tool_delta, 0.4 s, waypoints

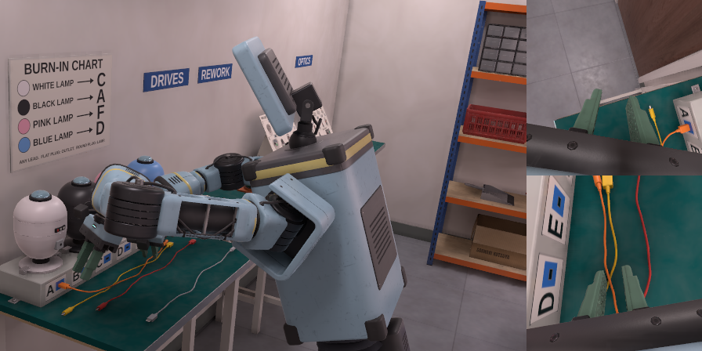R -272 767 1634, 6 87 50, 99 1 -13, 22. L -354 624 1203, -35 89 -29, -63 0 78, 34. Base. Camera 807, 3 28 96, 99 -10 0

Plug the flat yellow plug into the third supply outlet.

R461491489509500485500 L500500500 B500501500
